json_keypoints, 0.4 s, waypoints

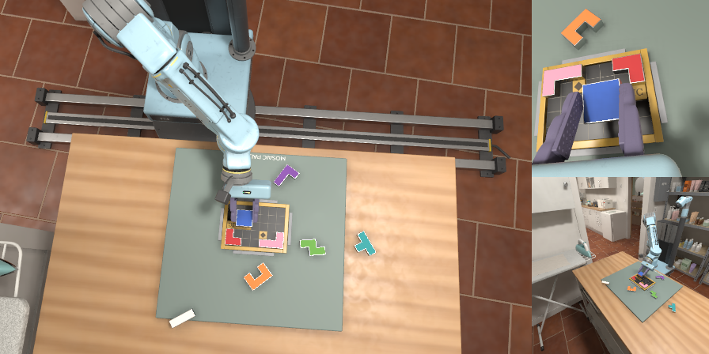R 517 238 71, 84 2 -55, 3 -100 0, 38. Base. Camera 633 323 1028, -22 -2 -98, -8 100 -1
{"arm": {"points": [416.5, 235.6, 136.5, 516.3, 267.2, 71.0, 517.9, 209.5, 71.0]}, "base": [0.0, 0.0, 0.000]}

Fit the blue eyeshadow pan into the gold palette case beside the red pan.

{"arm": {"points": [399.6, 214.8, 122.8, 499.9, 239.1, 57.1, 500.2, 192.0, 57.2]}, "base": [0.0, 0.6, 0.000]}
